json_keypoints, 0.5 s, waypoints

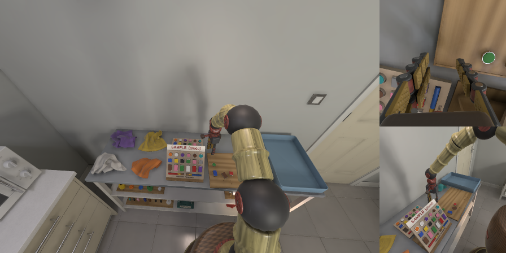R 656 -129 878, 1 0 -100, -100 0 -1, 45. Base. Camera 60 171 1742, 70 -16 -69, -22 -98 0
{"arm": {"points": [655.3, -129.0, 998.0, 688.8, -128.6, 878.2, 623.5, -128.8, 877.7]}, "base": [0.0, 0.0, 0.000]}

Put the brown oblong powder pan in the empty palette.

{"arm": {"points": [474.4, -169.1, 987.2, 506.2, -162.6, 867.2, 442.8, -175.7, 867.1]}}
